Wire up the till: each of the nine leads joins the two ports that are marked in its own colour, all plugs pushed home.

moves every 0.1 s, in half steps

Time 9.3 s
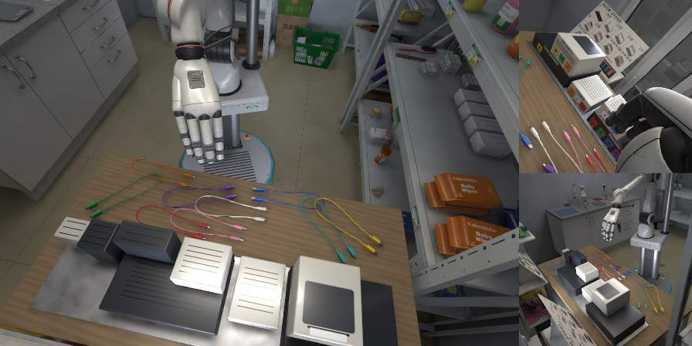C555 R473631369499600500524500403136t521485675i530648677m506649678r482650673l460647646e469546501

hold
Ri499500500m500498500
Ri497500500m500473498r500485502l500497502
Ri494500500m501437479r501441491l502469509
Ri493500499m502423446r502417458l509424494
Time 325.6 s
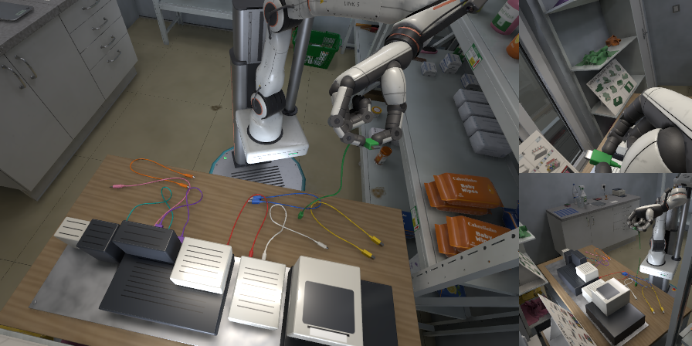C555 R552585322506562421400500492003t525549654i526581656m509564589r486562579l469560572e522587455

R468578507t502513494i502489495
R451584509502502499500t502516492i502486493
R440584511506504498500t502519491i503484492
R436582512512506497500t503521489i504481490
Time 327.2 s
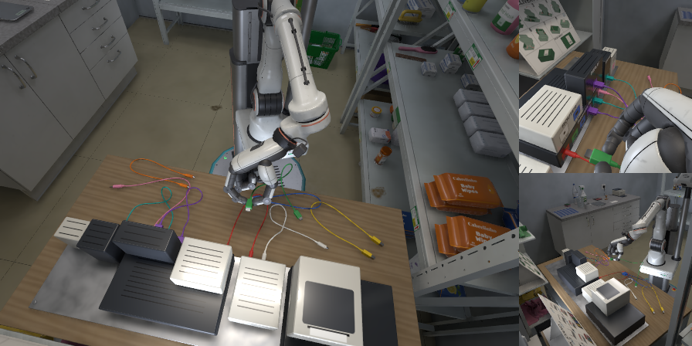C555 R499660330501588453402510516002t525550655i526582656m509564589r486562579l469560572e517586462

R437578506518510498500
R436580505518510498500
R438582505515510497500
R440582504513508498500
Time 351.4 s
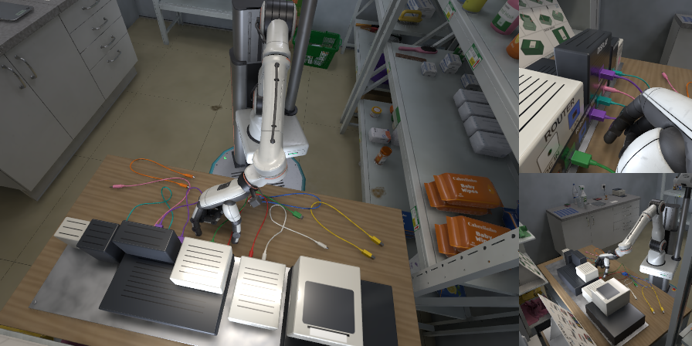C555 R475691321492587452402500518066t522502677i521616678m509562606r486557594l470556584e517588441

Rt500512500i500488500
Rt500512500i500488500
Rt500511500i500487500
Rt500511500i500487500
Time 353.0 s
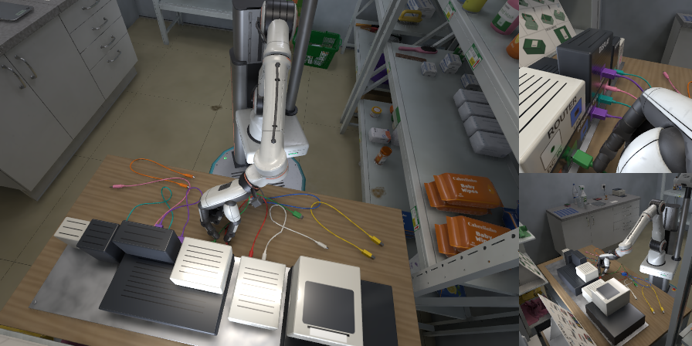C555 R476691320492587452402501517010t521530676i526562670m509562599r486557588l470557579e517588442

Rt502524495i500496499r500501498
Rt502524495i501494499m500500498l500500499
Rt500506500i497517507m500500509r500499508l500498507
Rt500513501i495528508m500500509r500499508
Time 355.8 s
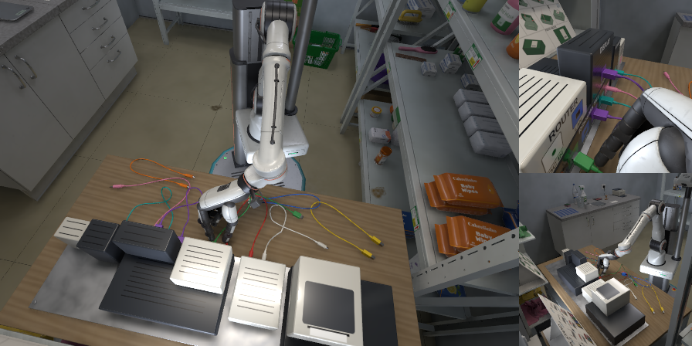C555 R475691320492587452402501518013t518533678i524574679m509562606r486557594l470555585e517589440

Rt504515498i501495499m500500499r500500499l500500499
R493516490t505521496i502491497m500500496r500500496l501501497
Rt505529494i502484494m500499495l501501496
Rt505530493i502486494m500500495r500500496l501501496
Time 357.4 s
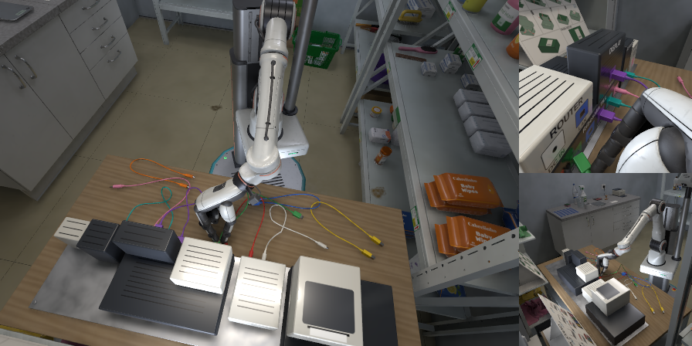C555 R475691319497587451400501507005t519535678i526558673m509564589r486561579l469559572e516588443

hold
hold
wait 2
R481510493502498506500
R478510493502494506500
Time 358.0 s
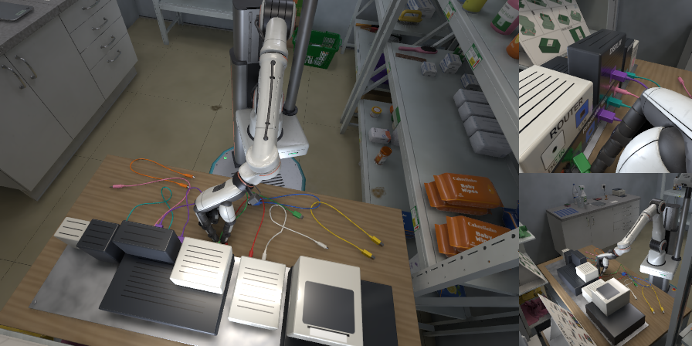C555 R474691319497587451400501507005t519535678i526558673m509564589r486561579l469559572e516588443

R477510494501494504500
R478510496501494504500
hold
hold
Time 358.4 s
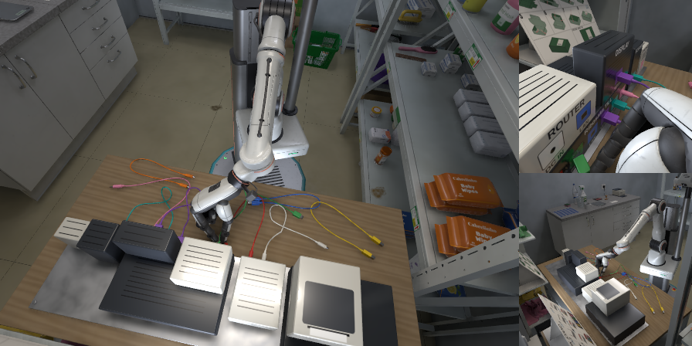C555 R473691319502587451400501499007t520531679i527555671m509564589r486561579l469559572e516588445

R483508497502504506500t503534492
hold
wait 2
R482510495
R479508494
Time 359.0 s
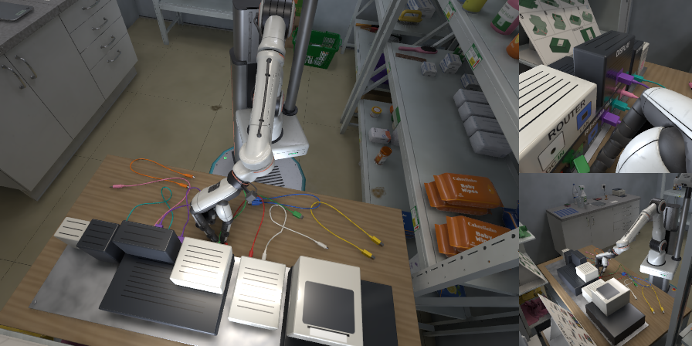C555 R473691319501587452400501498007t520531679i527554671m509564589r486561579l469559572e516588445

R478508496
R478508496
hold
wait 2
R479508497
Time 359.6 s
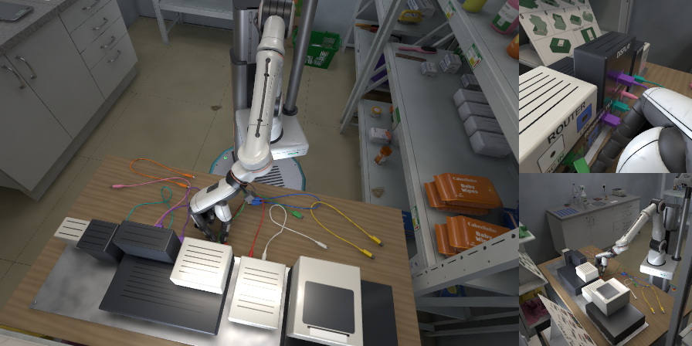C555 R472691318502588452400501498009t518529679i527554671m509564589r486561579l469559572e516588445

hold
R476508497501506504500
R476506497
hold
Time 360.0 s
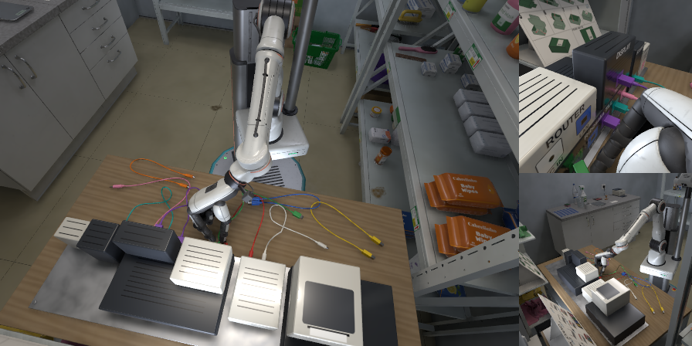C555 R471691318502587452400502498012t517526679i527554671m509564589r486561579l469559572e515588444

hold
Rt505525497i497517507m500498516r500496514l501496512
Rt505531496i498511505m500498514r500497512l501496511
Rt506539493i500501500m500499506r500499506l501499505
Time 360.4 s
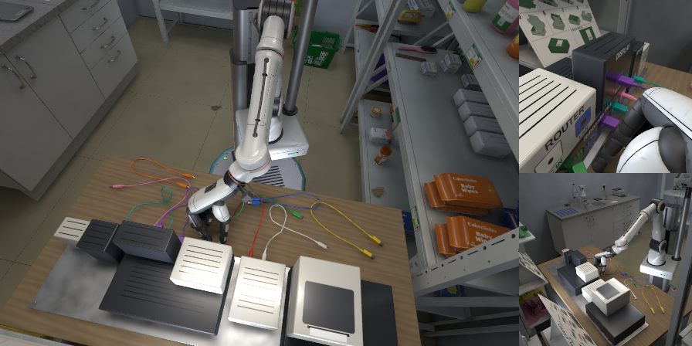C555 R471690318502588452400502499018t517523679i525564675m509561598r486557587l469556579e515588444

Rt506546491i502488495m500500495r500500496l501501496
Rt507548491i502489495m500500495r500500496l501501496
Rt507547491m500500496r500501496l501501497
Ri500498499m500500496r500501496l501501497
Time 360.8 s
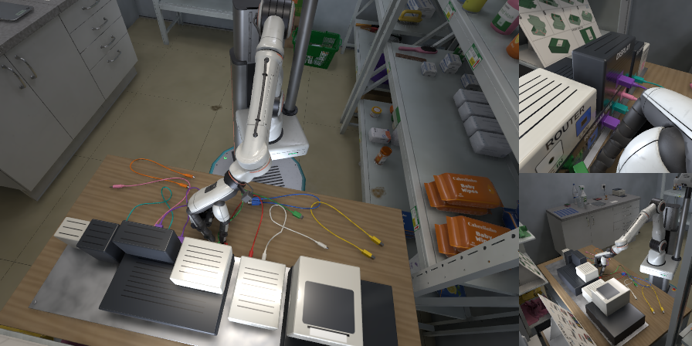C555 R471690318502587452400502499012t516525680i527555671m509562597r486557587l470557578e515588444

Rm500500496l500501497
Rm500500496r499501496l500501497
Rt512521494m500501497r499501497l500501497
Rt511515496i501496498r499502498l500501498
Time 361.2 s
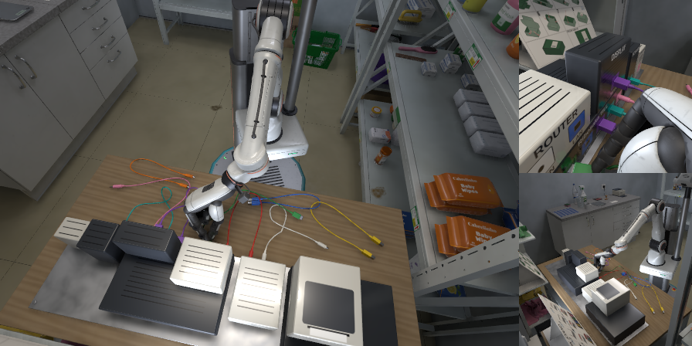C555 R468691319499588452400500501000t512551676i526561674m509562591r486559581l469558574e515588444

Rt510509498i500501500m500501500
Rt510506499i499503501m500500503r500500502l501499502
Rt510507499i499501501m500500504r500499504l501498504
Rt510507499i499502501m500500505r500499504
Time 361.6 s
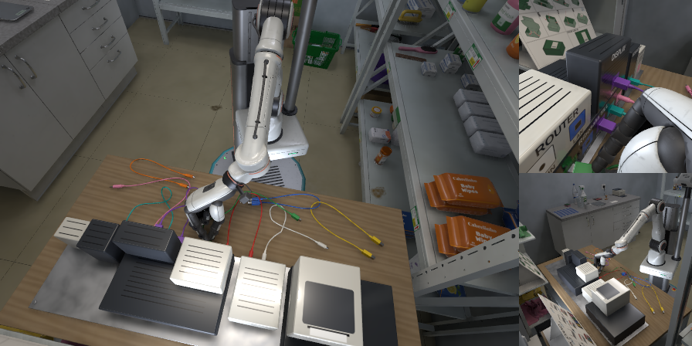C555 R468691319499588452400499501000t512551676i525562675m509562594r486559583l469558575e515588444

hold
Rm500500503r500500502l501500502
R499502491
R496502491
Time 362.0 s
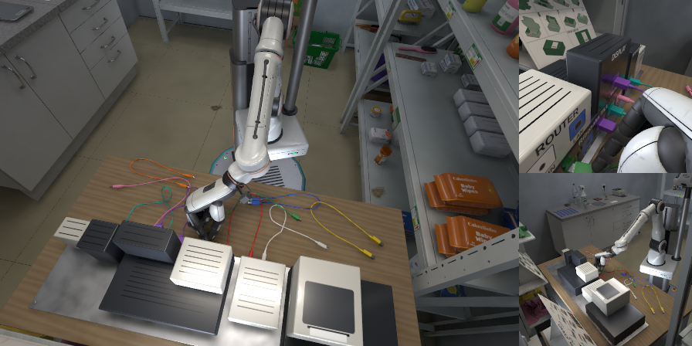C555 R468691319499588452400499501000t512551676i525562675m509562598r486559586l470557578e515588444

R495502489
hold
hold
R501500490501506502500
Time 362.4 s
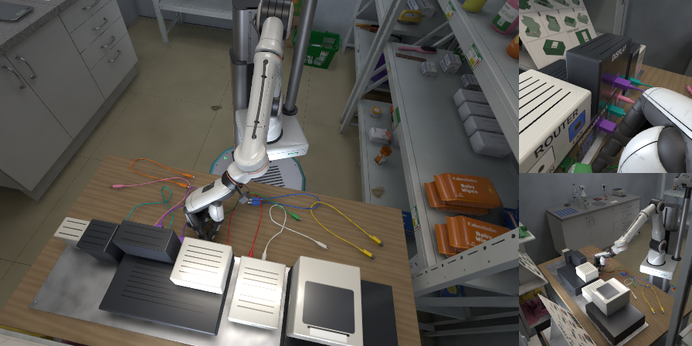C555 R468691319499588452400499501000t511550676i526561674m509563598r486559586l470557578e515588443

R502500489503512501500
R504500488503514501500
R505500489502512499500
R504500488500508500500
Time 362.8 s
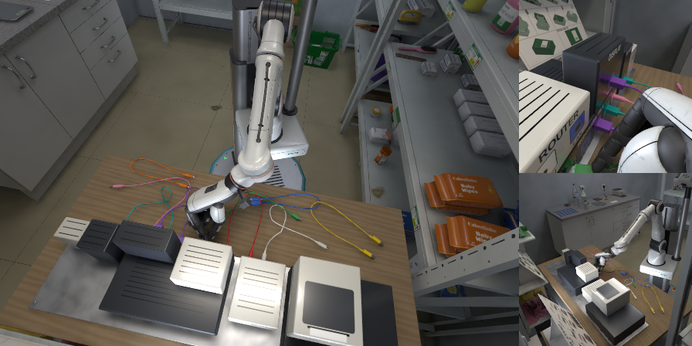C555 R468691319495589454400499508000t511551676i526562674m509563598r486559587l470557578e515589440

R502500489
hold
hold
R502500489500506500500
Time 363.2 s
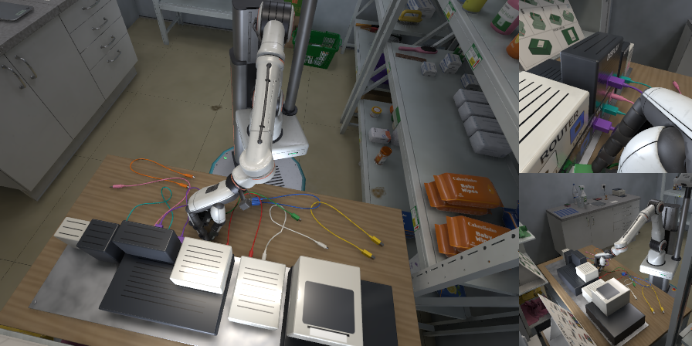C555 R468691319494589455401499511000t511552676i525562675m509563598r486559587l470557578e515589440

R504500488503512501500
R507500488503514501500
R507500488502512499500
R505502489502508499500
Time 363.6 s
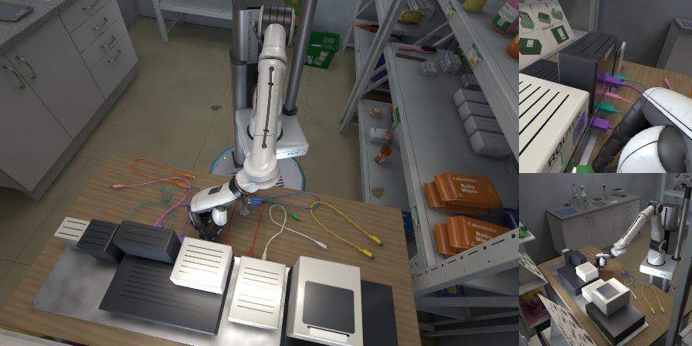C555 R469691318491590457402499519000t514554675i525564675m509563598r486559587l470557578e516590436

Ri500499500
Rt509505499i500498499m500500499
Rt509506499i500496499r500500499l500500499
Rt509507499i500498499m500500498r500500498
R503502493502504499500t510508498i501497498m500500498l500500498
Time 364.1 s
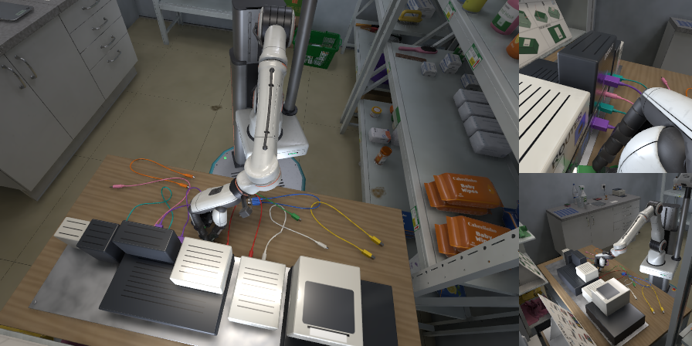C555 R469691318490590458402499521000t512555675i525565676m509563597r486559586l469557578e516590435

R503500491504510499500t510509498i501496498m500500497r500501498l501501498
R505500489506512498500t510510498i501494498r500501498
R504500492506512498500t510510498m500500497r500501498l501501498
Ri501492497m500501498r499501498
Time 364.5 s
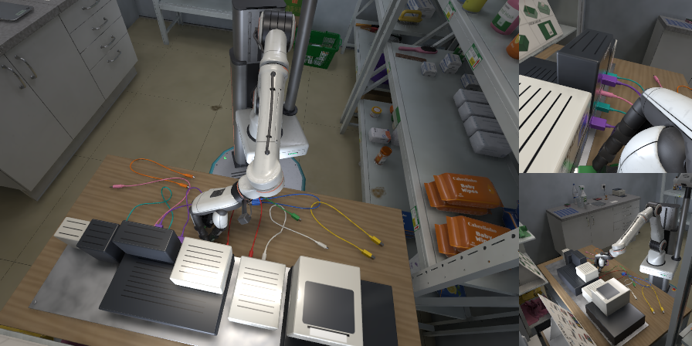C555 R469690318488592462404499528000t512557674i525566676m509563594r486560584l470558576e516591431

R503502493t511511497i502491496m500501498r499501498l500501498
Rt511512497i502490496m500501498r499501498
Rt511512496m500500498r500501498l500501498
Ri502487495m500500498r500501498
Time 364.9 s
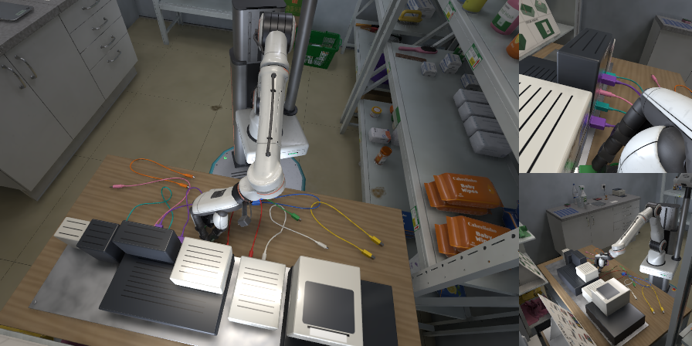C555 R470690318488592463404499529000t512558674i526566676m509564590r486561581l469559573e516591430

Ri501490495
Ri501487494
hold
R501500494499502498500
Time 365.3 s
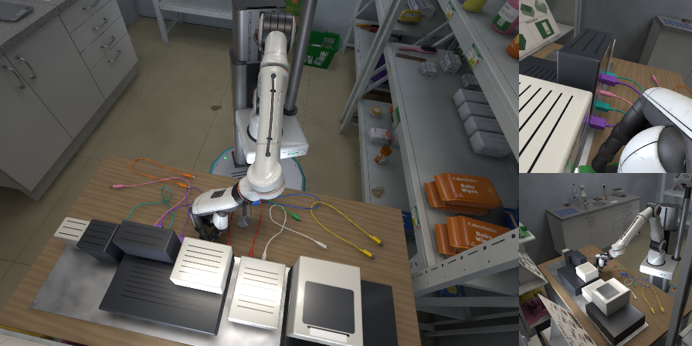C555 R469691318487592463404499529000t512558674i526565676m509564590r486561580l469560572e516591430

R503500493499504496500t511511497
R504498492499504496500
R504498492498504497500
R504498492499502498500
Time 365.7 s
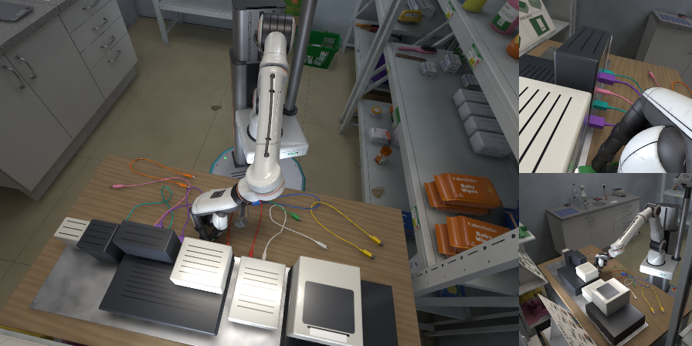C555 R470690318488592464406501533000t511558674i526565676m509564590r486561580l469560572e516592429

hold
hold
R504500492496500498500
hold
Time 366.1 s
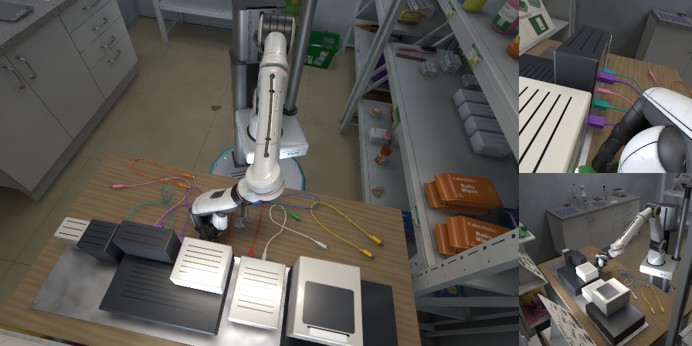C555 R470691318489592464406502533000t511559673i526566676m509564590r486561580l469560572e516592429

R505498489496500498500
hold
R505498489496498498500
hold
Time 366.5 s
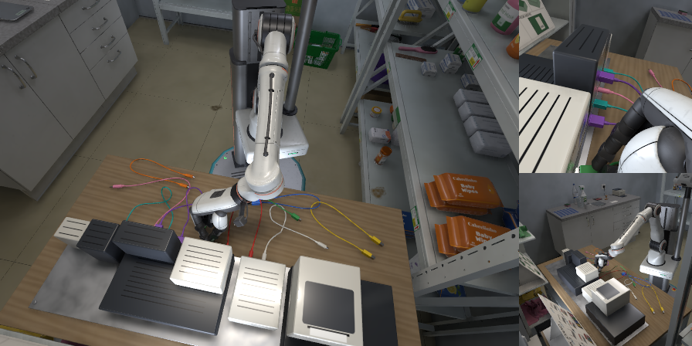C555 R470690318490592463406503533000t511559673i526566676m509564590r486561580l469560572e516592430

hold
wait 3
R507498488
hold
R507496488496500498500
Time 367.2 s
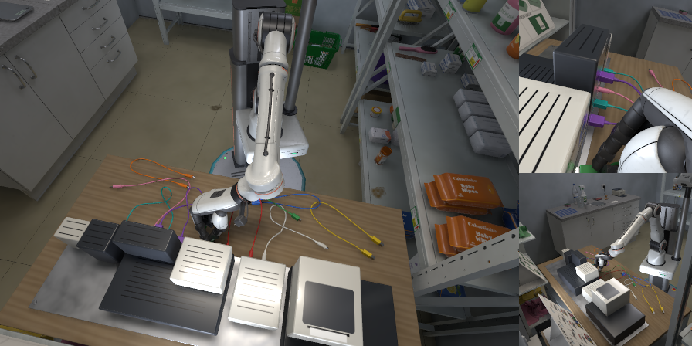C555 R470690317490592463406503533000t511559673i526567676m509564590r486561580l469560572e516592430

hold
hold
hold
hold
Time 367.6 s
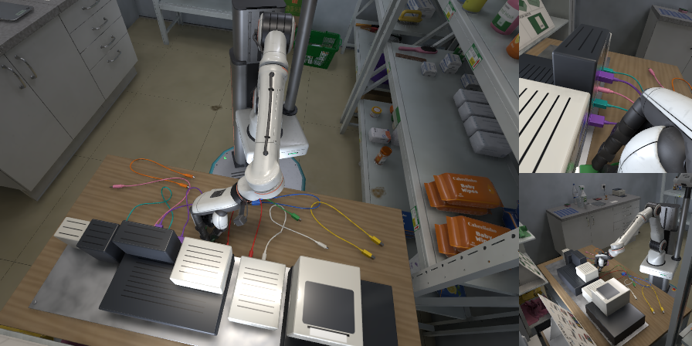C555 R470690317490592462406504533000t511559673i526567676m509564590r486561580l469560572e516592430

R503498493t511508498i501489495m500500501l501499501
R503498501t511500500i500501499m500499506r500498505l500500503
Rt510491503i498515502m500499508r500495508l502496507
R502500499499500498500t510488503i497519502m500497512r500498507l501498506
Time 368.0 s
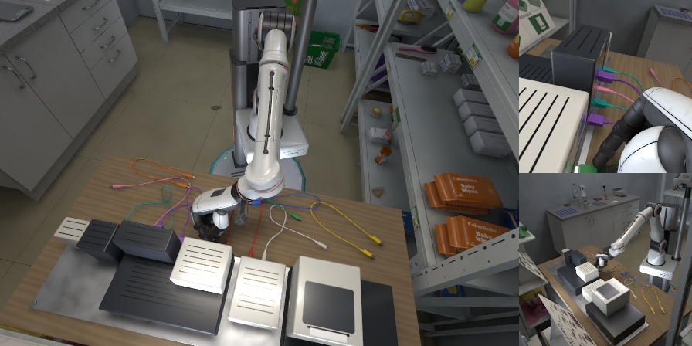C555 R471690318490592462406504533000t512558673i526569676m509563595r486558584l469558576e516591431

Rt510488504m500499510r500499504l500499504
Rt505491502i498508501r500500503l500499502
Rt502494501r500500503l500500502
Rr500500503l501500502
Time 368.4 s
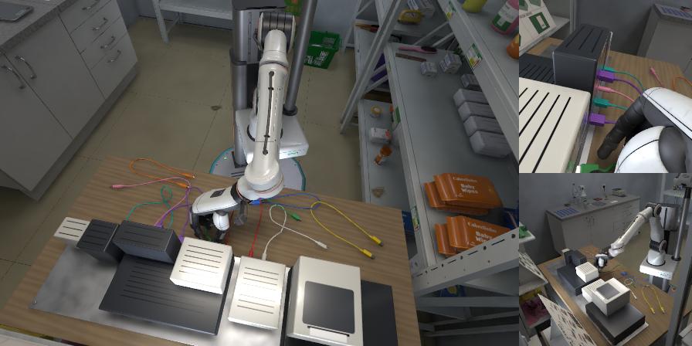C555 R471690317491592461406505533008t523544677i523586679m509562605r486557590l469556581e516591431

Rr500500503l501500502
Rt500499500r500500503l500500502
Rt499502500l500500502
Rt499503500r500500501l500499502
R501498502498498501500t498500500i499503500l501499501
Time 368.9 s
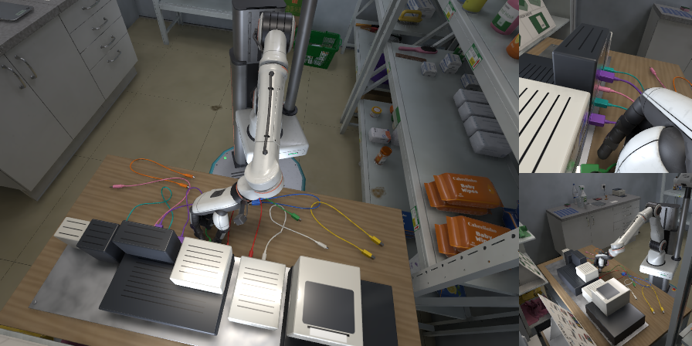C555 R471690317491592461406505533008t522544677i523587679m509562605r486557594l469556584e516591431

R501498502497494502500t499497499i499505499
R502500503492488503500t499496499
R502504503486482504500t500498500
R504506502482478505500
